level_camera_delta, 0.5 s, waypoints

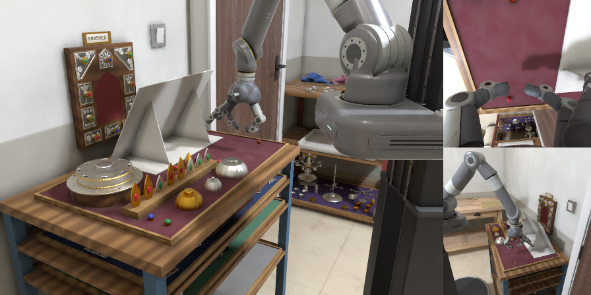R 73 399 1308, -5 100 3, -81 -5 58, 26, tips 0 -26 158, 30 125 157, 0 23 160, -30 125 157. Base. Camera 486, 0 34 94, 100 0 0

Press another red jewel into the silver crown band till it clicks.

R566538564500443500501t500500500i500500501m500500500r500500501 B500500500
